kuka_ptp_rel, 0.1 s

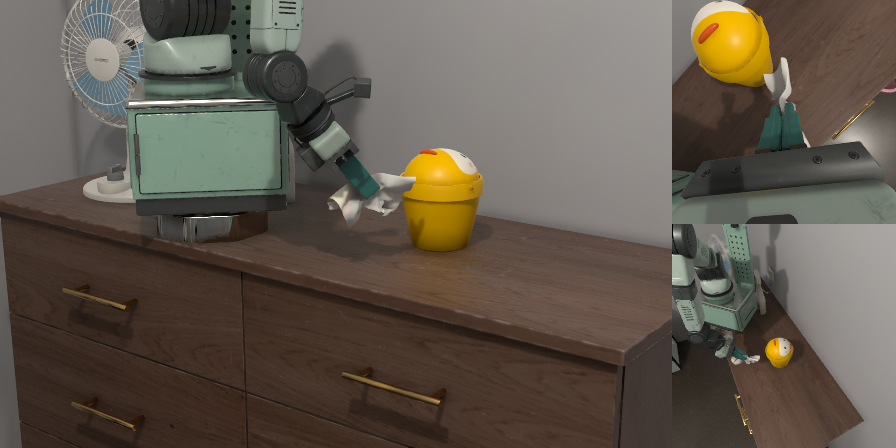R joints -30 43 -8 134 91 45 16, 265 229 129, -20 60 -77, 98 17 -12, 6. Camera 1851 2 511, -96 11 -27, 12 99 -1

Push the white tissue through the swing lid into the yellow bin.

PTP_REL {A1 0.50, A2 0.59, A3 0.12, A4 -0.44, A5 -2.05, A6 1.07, A7 -2.26}
GRIP(1.6)
